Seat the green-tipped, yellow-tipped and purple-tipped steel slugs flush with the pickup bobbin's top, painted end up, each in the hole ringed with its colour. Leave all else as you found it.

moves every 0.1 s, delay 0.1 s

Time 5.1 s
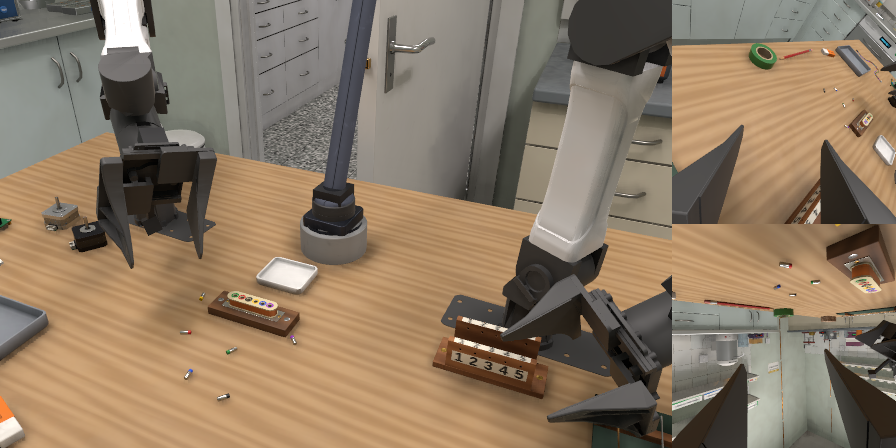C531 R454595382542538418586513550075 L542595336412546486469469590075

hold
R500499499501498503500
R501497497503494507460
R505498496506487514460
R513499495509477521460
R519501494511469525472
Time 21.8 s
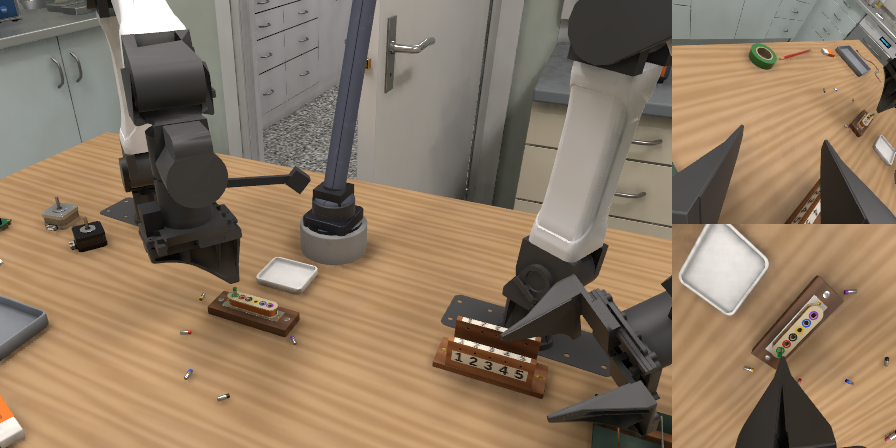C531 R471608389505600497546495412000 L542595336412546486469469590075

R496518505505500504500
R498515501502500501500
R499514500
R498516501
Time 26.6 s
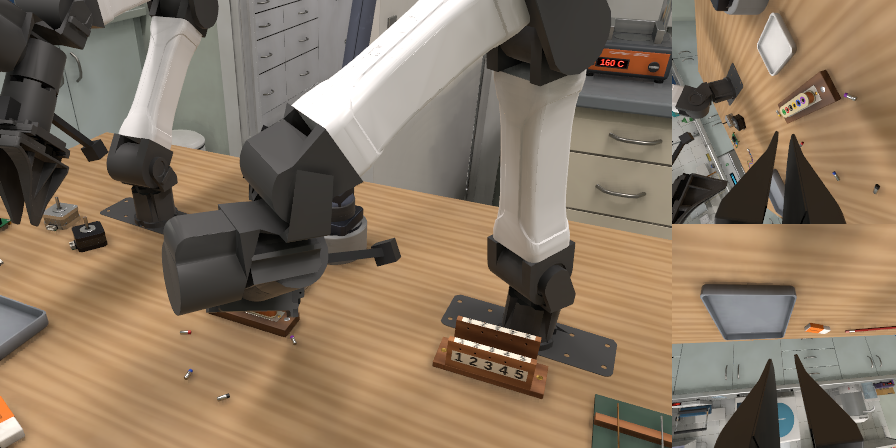C531 R409590392491574433599501488021 L480601378458562566498572431012

L468515520482542526500
L469516521483542526500
L469516520484543527500
L471516519485543528500
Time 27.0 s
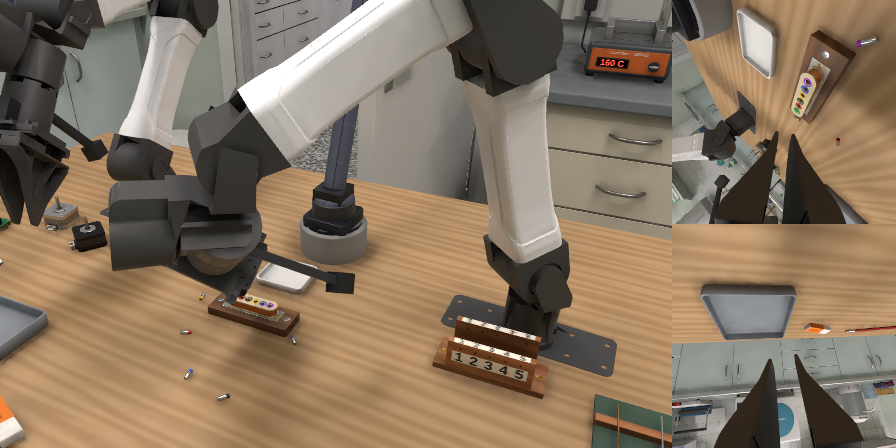C531 R409590392491574433599501488021 L470604386469564571457557430012

L472517518486543528500
L474517518487543529500
L476518517489544529500
L478519516490544529500
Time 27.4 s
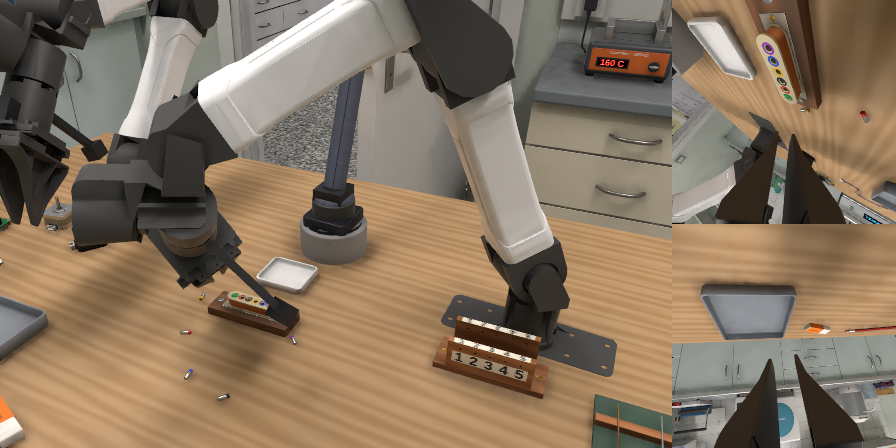C531 R409590392491574433599501488021 L462607392479565573422534448012

L481519514491543528500
L486519510493540526500
L491518507494536523500
L494515504496529519500
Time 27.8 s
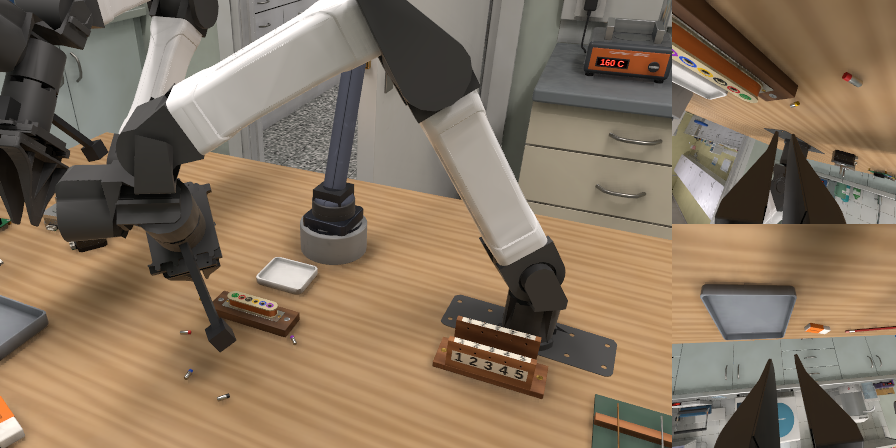C531 R409590392491574433599501488021 L457611397490566574403509479012

L497512502497522514500
L497509501497516510500
hold
hold
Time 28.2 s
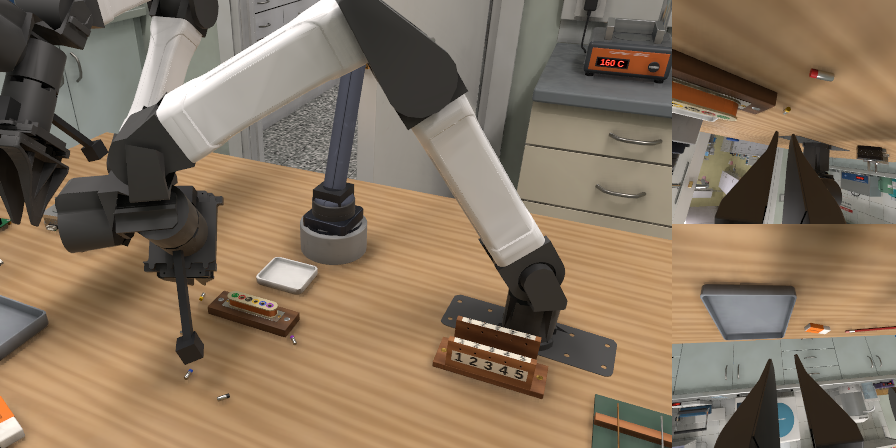C531 R409590392491574433599501488021 L456613397495566575400496497012

hold
L499506500
hold
L499507500
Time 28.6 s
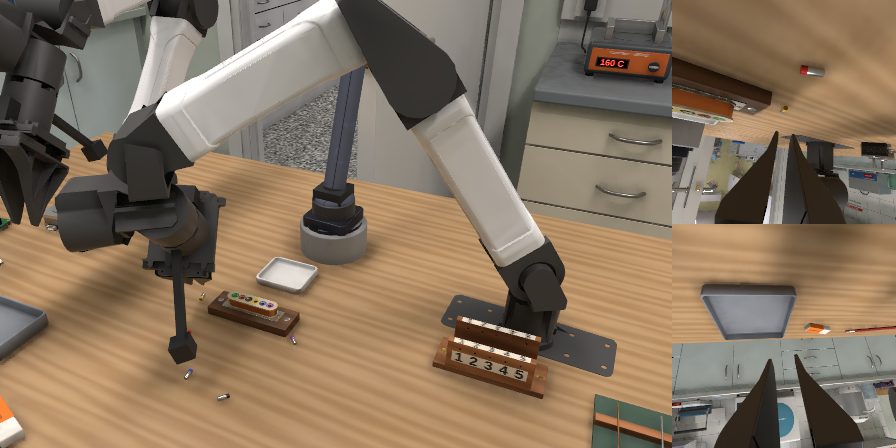C531 R409590392491574433599501488021 L456613397496567575400493501012

L496510502501501500500
L494514504503500500500
L494516505503500499500
L495517505
L496514505503500499500
